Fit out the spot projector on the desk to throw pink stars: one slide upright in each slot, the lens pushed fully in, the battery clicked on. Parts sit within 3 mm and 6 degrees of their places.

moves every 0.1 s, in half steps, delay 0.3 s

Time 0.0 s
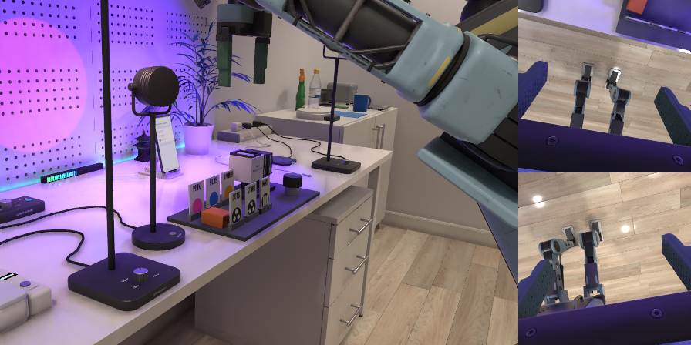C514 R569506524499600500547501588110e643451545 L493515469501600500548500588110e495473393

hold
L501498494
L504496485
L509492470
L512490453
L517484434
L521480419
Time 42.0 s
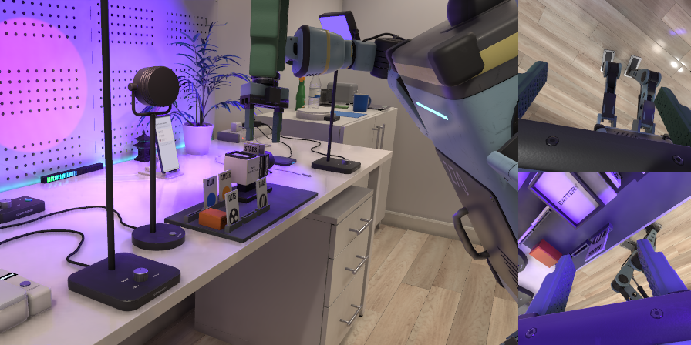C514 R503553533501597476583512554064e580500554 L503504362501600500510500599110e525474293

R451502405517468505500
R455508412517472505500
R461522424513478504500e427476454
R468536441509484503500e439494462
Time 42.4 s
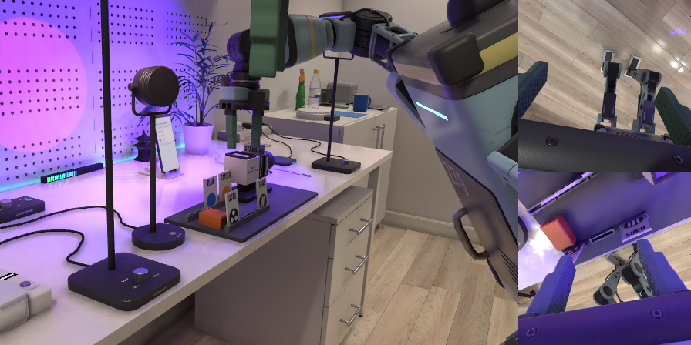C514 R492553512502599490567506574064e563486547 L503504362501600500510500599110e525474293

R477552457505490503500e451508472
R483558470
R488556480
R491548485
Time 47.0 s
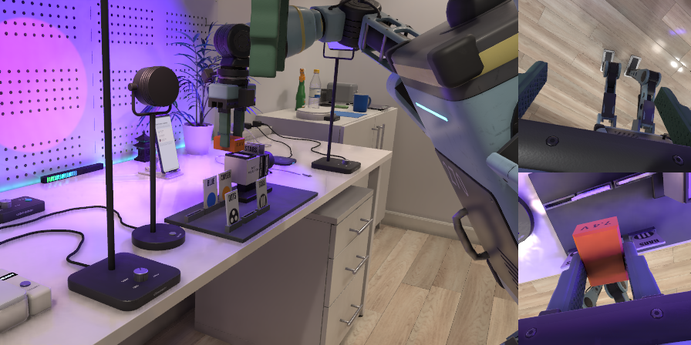C514 R487551512500600499552500585037e555481542 L503504362501600500510500599110e525474293

R514512583
R512510573e525528516
R509506553
R506506534500498500500
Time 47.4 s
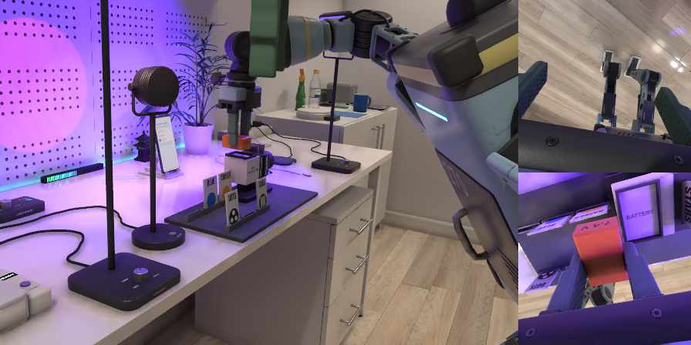C514 R491554532500600500551500586037e564487548 L503504362501600500510500599110e525474293

R503502516
hold
hold
R500502498
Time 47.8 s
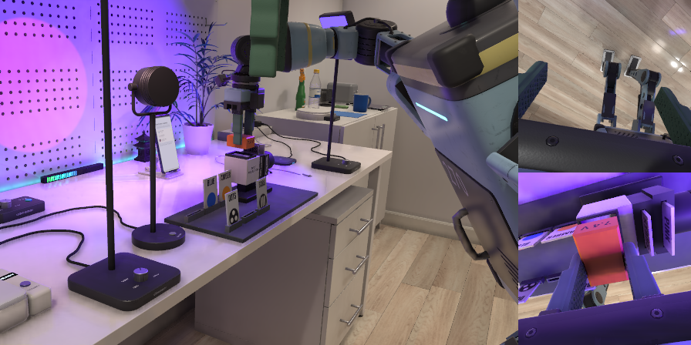C514 R493555542500600500550500587037e568491550 L503504362501600500510500599110e525474293

R500506498
R501514496
R503518493
R501520496
R502518498
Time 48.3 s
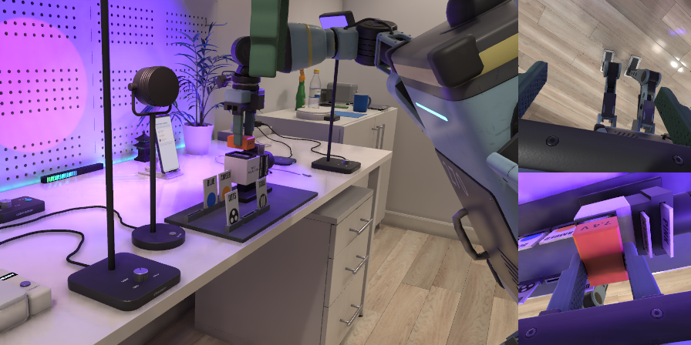C514 R493556542500600500550500587037e568491550 L503504362501600500510500599110e525474293

R500516500500500498500
R500514500
R500514500
R500520500
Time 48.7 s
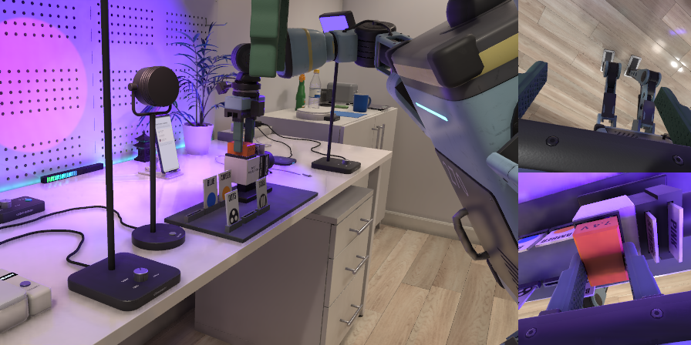C514 R493560541500600500550500587037e568492551 L503504362501600500510500599110e525474293

R500522500
R500522500
R502518500
R502514500
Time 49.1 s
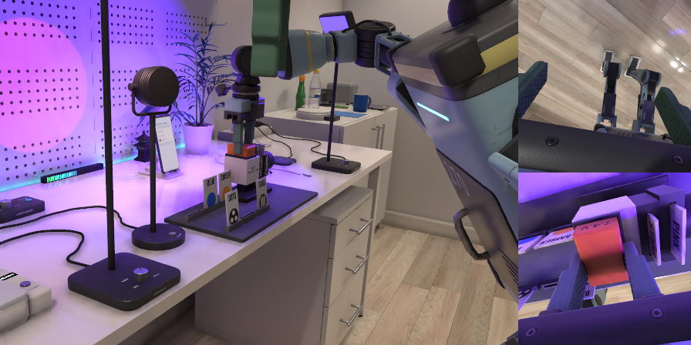C514 R493561541500600500550500587037e567492550 L503504362500600500510500599110e525474293

R500508500
R500500500
R500496500
R500494500
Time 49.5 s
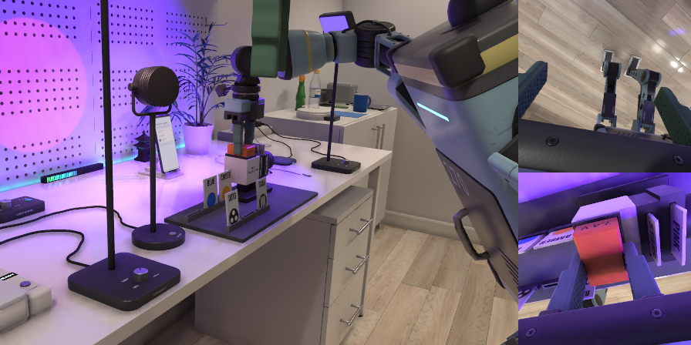C514 R493561541500600500550500587037e567492550 L503504362501600500510500599110e525474293

hold
hold
R500498500500500500500
hold
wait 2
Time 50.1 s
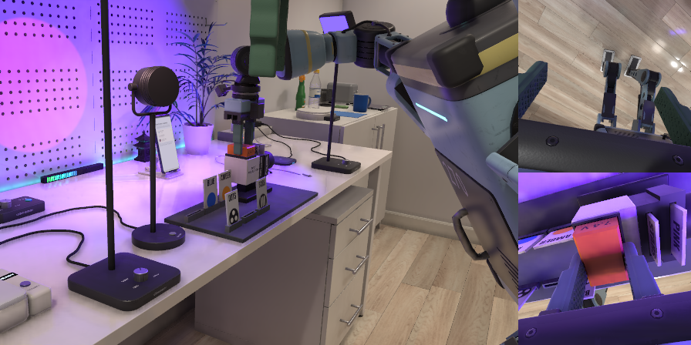C514 R493561541500600499550500587037e568492550 L503504362501600500510500599110e525474293

R500500500500500500517
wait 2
R502500500
R502496500
R500486500
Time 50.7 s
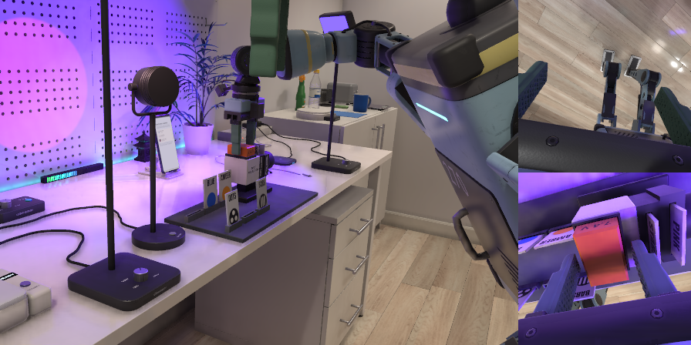C514 R493561541500600499550500587054e568492550 L503504362501600500510500599110e525474293

R500474500
R500460500
R504448499
R509438494
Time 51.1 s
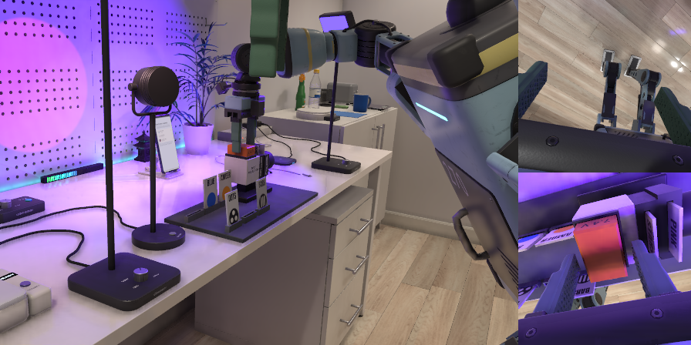C514 R493559541500600499550500587054e568492550 L503504362501600500510500599110e525474293

R520436488
R537442481502498500500
R551452475
R554466473
